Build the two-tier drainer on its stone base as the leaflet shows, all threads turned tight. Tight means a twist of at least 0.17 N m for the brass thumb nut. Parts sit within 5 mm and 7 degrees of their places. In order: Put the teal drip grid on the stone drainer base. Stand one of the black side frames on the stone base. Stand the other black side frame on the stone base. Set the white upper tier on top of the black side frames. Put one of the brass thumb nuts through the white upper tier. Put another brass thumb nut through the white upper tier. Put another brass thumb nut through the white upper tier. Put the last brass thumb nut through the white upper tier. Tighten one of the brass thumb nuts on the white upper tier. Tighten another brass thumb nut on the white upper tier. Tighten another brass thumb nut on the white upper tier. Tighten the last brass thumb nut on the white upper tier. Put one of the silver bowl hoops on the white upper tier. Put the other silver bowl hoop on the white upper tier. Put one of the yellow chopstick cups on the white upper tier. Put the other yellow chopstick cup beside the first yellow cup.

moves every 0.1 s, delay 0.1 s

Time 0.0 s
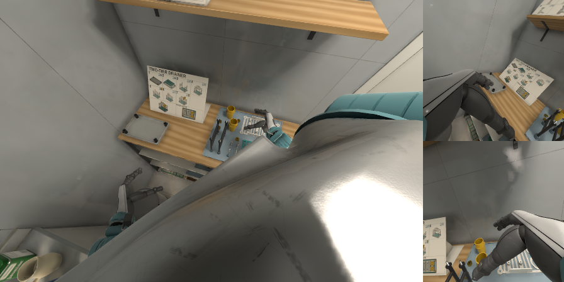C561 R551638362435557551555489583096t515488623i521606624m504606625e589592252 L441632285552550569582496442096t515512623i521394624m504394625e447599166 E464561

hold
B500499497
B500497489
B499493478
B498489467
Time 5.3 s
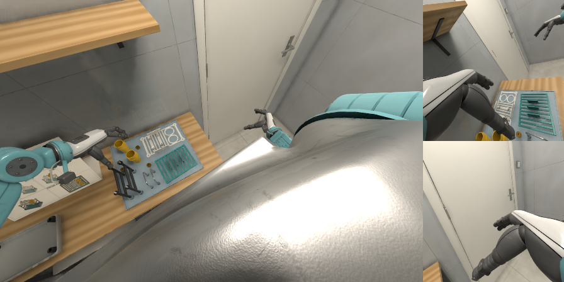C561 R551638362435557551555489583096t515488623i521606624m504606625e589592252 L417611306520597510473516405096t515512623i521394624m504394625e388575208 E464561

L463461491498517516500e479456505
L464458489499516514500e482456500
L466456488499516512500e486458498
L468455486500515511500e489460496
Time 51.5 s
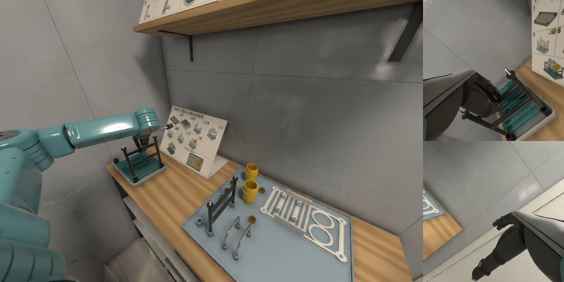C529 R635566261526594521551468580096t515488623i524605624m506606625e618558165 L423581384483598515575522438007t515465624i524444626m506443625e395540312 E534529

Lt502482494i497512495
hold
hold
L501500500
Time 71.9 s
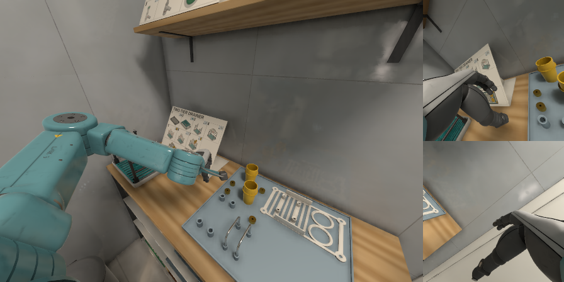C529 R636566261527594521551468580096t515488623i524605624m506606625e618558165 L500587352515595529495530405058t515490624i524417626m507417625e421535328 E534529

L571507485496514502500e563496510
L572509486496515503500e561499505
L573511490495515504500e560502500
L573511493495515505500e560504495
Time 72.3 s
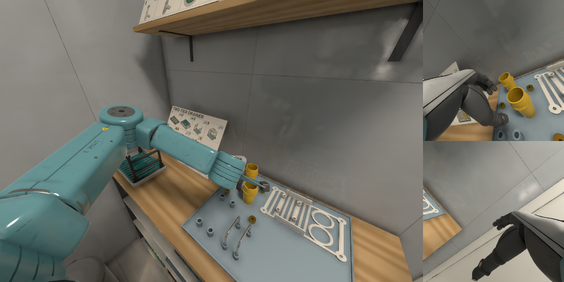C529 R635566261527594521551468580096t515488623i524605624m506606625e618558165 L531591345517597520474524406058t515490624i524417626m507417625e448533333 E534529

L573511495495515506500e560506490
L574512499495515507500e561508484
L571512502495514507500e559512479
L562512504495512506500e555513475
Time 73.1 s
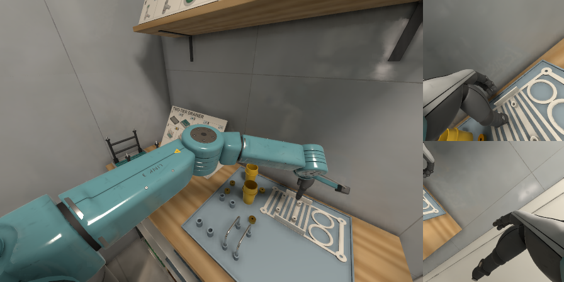C529 R635566261527594521551468580096t515488623i524605624m506606625e618558165 L583600342502600501441502420058t515490624i524417626m507417625e497542317 E534529

L505512504e507515493
L500505503501501500500
hold
L500500502
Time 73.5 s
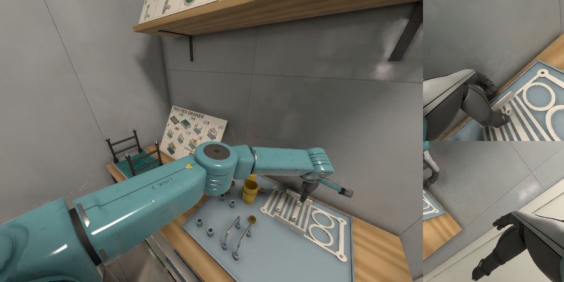C529 R635566261526594521551468580096t515488623i524605624m506606625e618558165 L589606343500600499437499422058t515490624i524417626m507417625e502548312 E534529

hold
hold
hold
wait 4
L500503499
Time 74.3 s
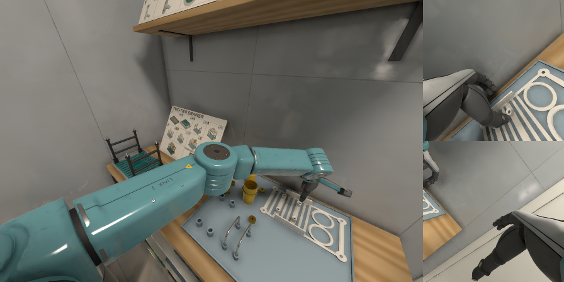C529 R635566261526594521551468580096t515488623i524605624m506606625e618558165 L589606344500600500437500423058t515490624i524417626m507417625e502548312 E534529

L499507499
L499514498e498513500
L499519499e499516498
L500521499
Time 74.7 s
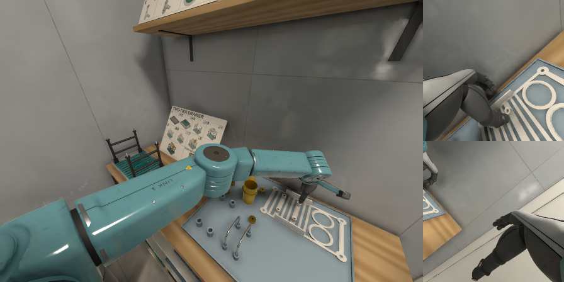C529 R635566261526594521551468580096t515488623i524605624m506606625e618558165 L589609344500600500436500423058t515490624i524417626m507417625e501551312 E534529

L500517499500500499500
L500513500
L500509501
hold
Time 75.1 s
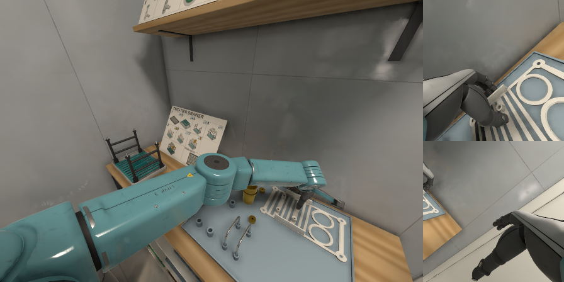C529 R635566261526594521551468580096t515488623i524605624m506606625e618558165 L588616343500600500437500423058t515490624i524417626m507417625e502556311 E534529

hold
hold
Lt500495500i500505500m500505500
hold
Lt500495500m500505500
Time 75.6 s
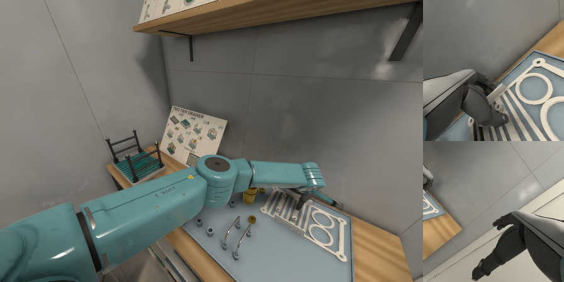C529 R635566261526594521551468580096t515488623i524605624m506606625e618558165 L589617343501600500437500423057t515489624i524418626m507417625e502556310 E534529

Lt500496500i500505500m500505500
Lt500496500i500505500m500505500
Lt500496500i500505500m500505500
Lt500496500i500506500m500505500
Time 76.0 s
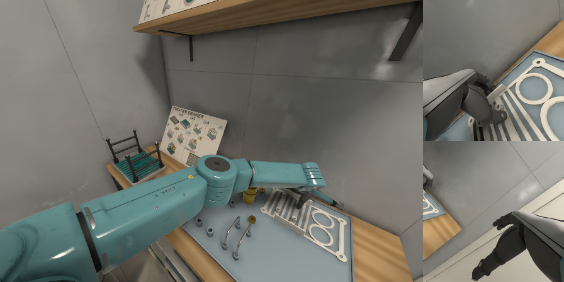C529 R635566261526594521551468580096t515488623i524605624m506606625e618558165 L589617343501600500437500423044t515483625i524424626m507424625e502556310 E534529

Lt500496500i500500499m499500500
Lt500499500i500501500m500501500
Lt501487498i499506499m500505499
Lt502476494i499513498m500512497
Lt503468490i498517496m499516495
hold
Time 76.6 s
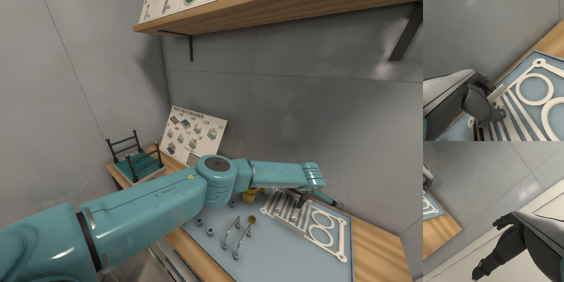C529 R635566261526594521551468580096t515488623i524605624m506606625e618558165 L589617343501600500437500423036t515479624i524428625m506428625e502556310 E534529

Lt503467489i498518495m499517494
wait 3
L500499500
L500495500
L500486500
L499476500
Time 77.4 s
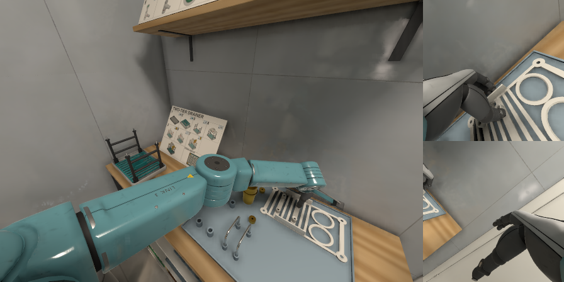C529 R635566261526594521551468580096t515488623i524605624m506606625e618558165 L589616343501600500437500423036t515479624i523428625m506428625e502556310 E534529

L496461502
L492450504500501501500
L484442508e480468518
L475440511499501500500e472466522
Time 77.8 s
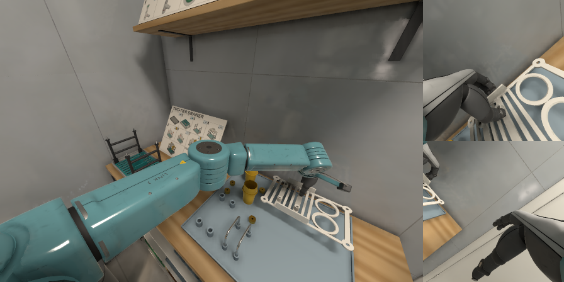C529 R635566261526594521551468580096t515488623i524605624m506606625e618558165 L586598344500600500436500423036t515479624i523428625m506428625e498548315 E534529

L464443516499502500500
L456449520
L450457524500501501500
L445464525500501501500e449483519
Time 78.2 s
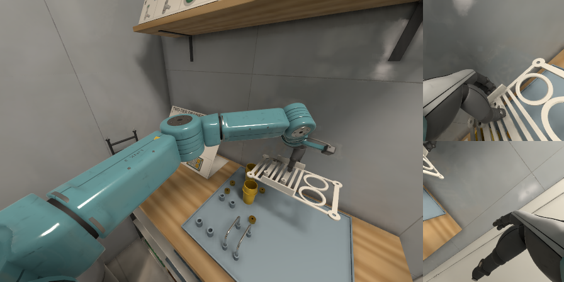C529 R635566261526594521551468580096t515488623i524605624m506606625e618558165 L571575352501600500435501424036t515479624i523428625m506428625e484536325 E534529

L441470527499502501500e446487516
L439475528e446492512
L438480529499501500500e446496508
L438483529500501500500e447498504
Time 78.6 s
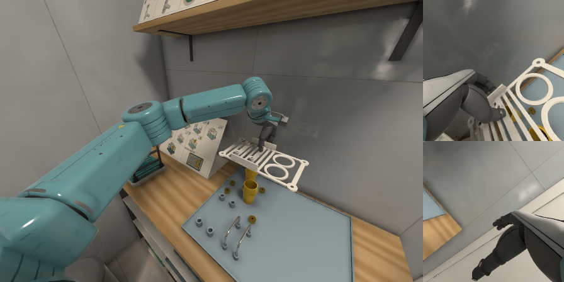C529 R635566261526594521551468580096t515488623i524605624m506606625e618558165 L546563363500600500433500426036t515479624i523428625m506428625e461531332 E534529

L437486529500502501500e451502501
L437490529e455502498
L442493527499501501500e459502495
L451495523t502468489
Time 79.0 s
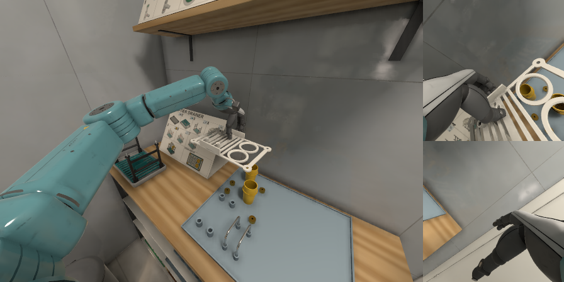C529 R635566261526594521551468580096t515488623i524605624m506606625e618558165 L519558375500600500431500427036t515479624i523428625m506428625e440531332 E534529

L468497515500501500500
L484499508
hold
hold
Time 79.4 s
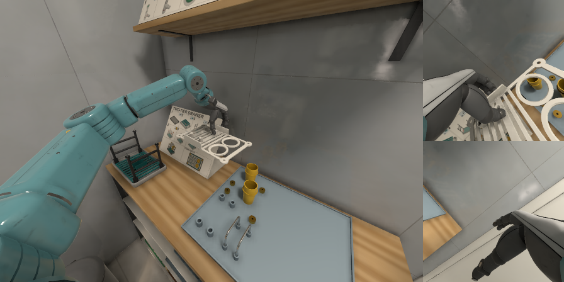C529 R635566261526594521551468580096t515488623i524605624m506606625e618558165 L507557381501600500430501428036t515479624i523428625m506428625e430532331 E534529

L500500500
hold
B500501500
B499508502
B498520506
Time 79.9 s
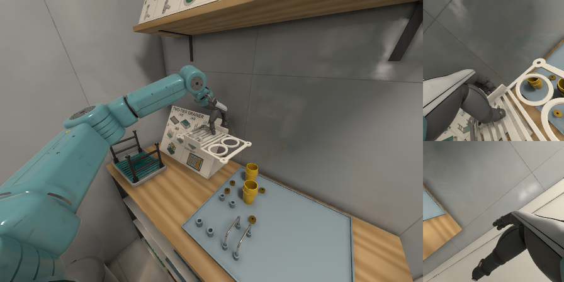C529 R635566261526594521551468580096t515488623i524605624m506606625e618558165 L507557381500600500431500428036t515479624i523428625m506428625e430532331 E534529

B496534511
R497499501500500499500 B495546514
B494554516
B493558518
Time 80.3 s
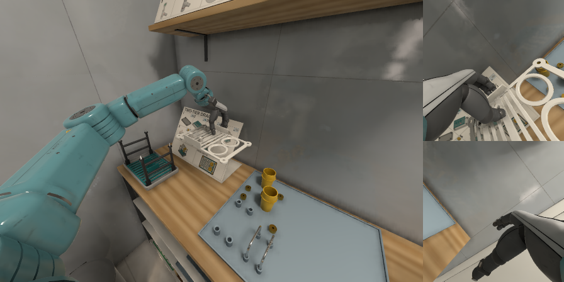C529 R635566261527594521550467580096t515488623i524605624m506606625e620558162 L507557381500600500431500428036t515479624i523428625m506428625e433532329 E534529

B493558518
B493555516
R501500500 B494548514
B496537512
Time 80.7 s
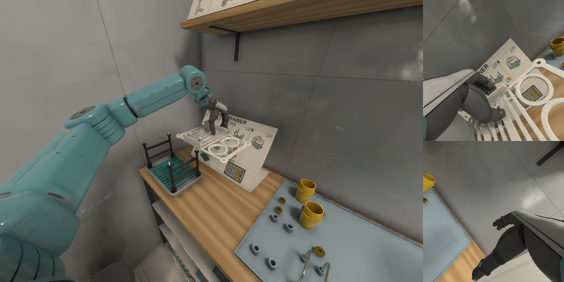C529 R635566261527594521551467580096t515488623i524605624m506606625e618557164 L507557381501600500431500428036t515479624i523428625m506428625e430532330 E534529

B497524508
B499510503
hold
hold
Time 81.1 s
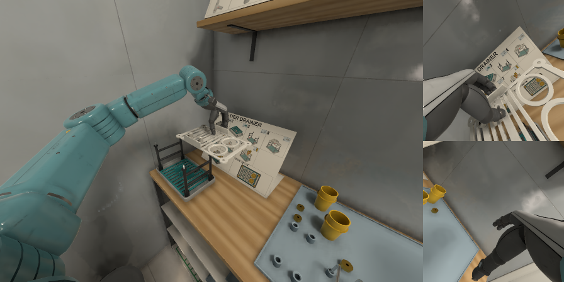C529 R636566261527594521551467580096t515488623i524605624m506606625e618558164 L507557381501600500431501428036t515479624i523428625m506428625e430532330 E534529

hold
hold
hold
hold
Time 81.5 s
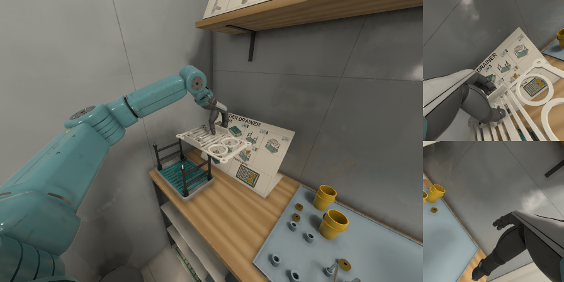C529 R635566261527594521551467580096t515488623i524605624m506606625e618558164 L507557381500600500431500428036t515479624i523428625m506428625e430532331 E534529

L497500501
L492501504
L480505510500501500500
L466509516
L454513521500501500500
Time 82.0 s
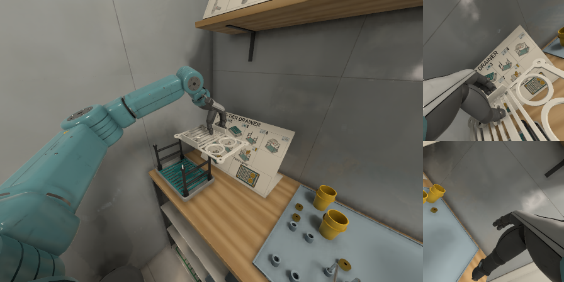C529 R635566261527594521551467580096t515488623i524605624m506606625e618558165 L503558383500600500430500428036t515479624i523428625m506428625e427533330 E534529

L449516524500502500500
L451517523
L457517520500501501500
L470517514500501501500
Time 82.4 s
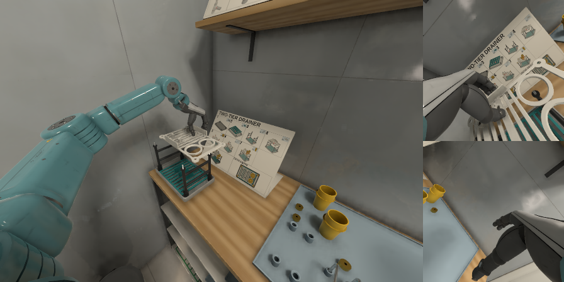C529 R635566261527594521551467580096t515488623i524605624m506606625e618558164 L483564392501600500429501430036t515479624i523428625m506428625e417538327 E534529

L484515508
L495510503
L499505500e498498499
hold
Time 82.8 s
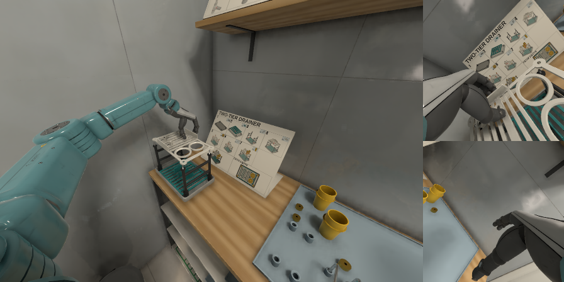C529 R635566261527594521551467580096t515488623i524605624m506606625e618558164 L474571396500600500428500431036t514479624i523428625m506428625e414540325 E534529

hold
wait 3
L500500500
hold
L499500501
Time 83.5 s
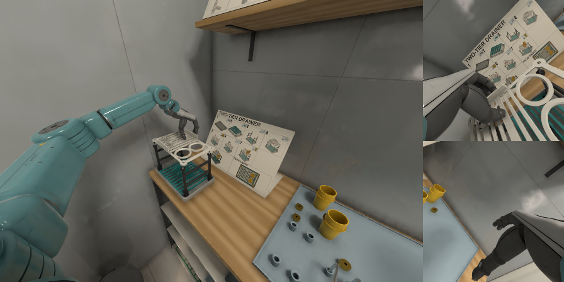C529 R635566261527594521551467580096t515488623i524605624m506606625e618558165 L474571396500600500428500431036t514479624i523428625m506428625e414539325 E534529

L497500501499500500500
L496502501499499501500
L495505502499499501500
L496509501
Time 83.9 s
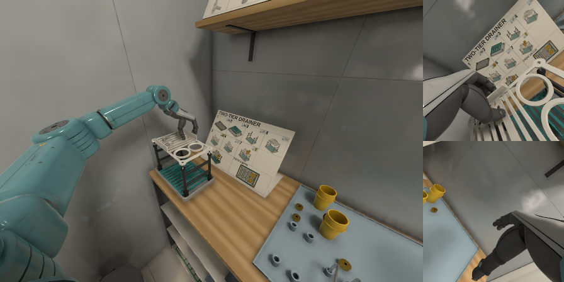C529 R635566261527594521551467580096t515488623i524605624m506606625e618558165 L473572397499600500429499430036t514479624i523428625m506428625e414539325 E534529

L498510500
L500510500
L500510500
L500508500
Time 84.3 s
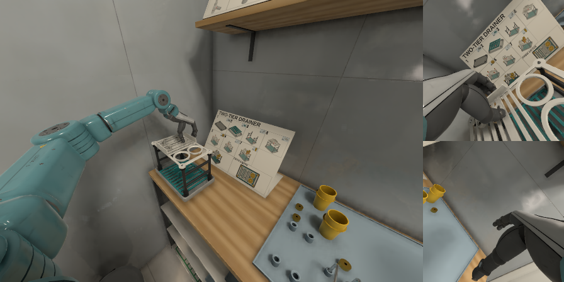C529 R635566261527594521551467580096t515488623i524605624m506606625e618558165 L472576397499600499429499430036t514479624i523428625m506428625e413541325 E534529

L500504500
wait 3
L500500500t501483496i499509498m500509497
Lt500499500i500501500m500501500
Lt500501500i500499500m500499500
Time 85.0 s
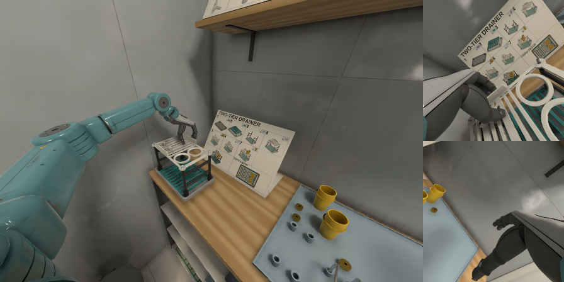C529 R635566261527594521551467580096t515488623i524605624m506606625e618558165 L472578397499600499429499430036t514479624i523428625m506428625e413542325 E534529

Lt500501500i500498500m500498500
Lt500501500i500497500m500498500
Lt500502500i500497500m500497500
Lt500508500i500492500m500492500
